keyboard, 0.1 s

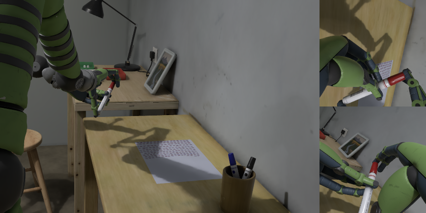R -158 374 1235, 23 80 55, 36 -59 72, 118, tips 15 -30 140, 24 117 141, 6 109 143. L -163 367 1251, 93 0 -37, -21 -82 -53, 11, tips 14 -29 147, 24 -54 144, 7 -55 145. Camera 528, 2 30 95, 100 -7 0

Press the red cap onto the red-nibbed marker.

R> f1 s1 x5 index 0 -2 0 L> x11
